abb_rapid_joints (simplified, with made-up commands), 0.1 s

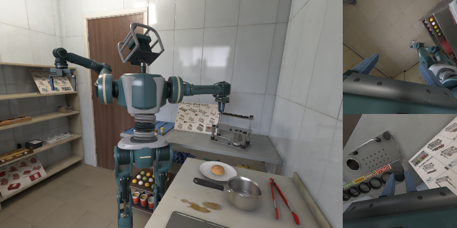R joints 80 106 -80 79 92 -92 -140, 243 -685 249, 0 0 -100, 92 40 0, 25. L joints 110 0 58 122 55 104 47, 154 472 425, 0 0 -100, 0 -100 0, 110. Torso joints 479. Base. Camera -1030 91 519, 94 -25 -22, -25 -97 3
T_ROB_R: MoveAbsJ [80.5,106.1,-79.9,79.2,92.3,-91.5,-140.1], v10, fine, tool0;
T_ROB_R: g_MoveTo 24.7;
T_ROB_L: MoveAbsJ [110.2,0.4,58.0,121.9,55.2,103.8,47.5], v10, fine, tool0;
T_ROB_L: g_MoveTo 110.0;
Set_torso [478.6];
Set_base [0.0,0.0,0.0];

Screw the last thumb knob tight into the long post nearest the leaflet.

T_ROB_R: MoveAbsJ [79.2,106.1,-79.1,79.1,92.8,-91.3,-112.7], v60, fine, tool0;
T_ROB_R: g_MoveTo 17.7;
Set_base [-0.1,0.1,0.0];
